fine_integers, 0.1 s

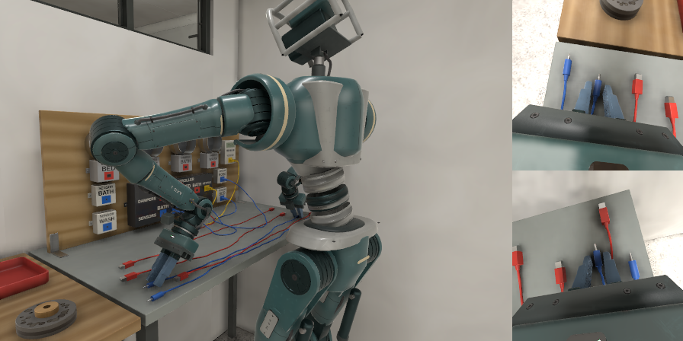R 349 -359 816, 11 -56 -82, -98 -19 0, 22. L 204 403 816, -5 64 -76, 100 7 0, 22. Base. Camera -494 762 1188, 70 -70 -13, -71 -71 2
34868,-35882,81555,20654,-17112,6462,2176,20382,40264,81561,-17377,-18724,-6362,2203,0,0,0

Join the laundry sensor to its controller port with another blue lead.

34856,-35865,81464,20570,-17197,6438,0,20299,40208,81361,-17378,-18726,-6360,3,8,-2,1
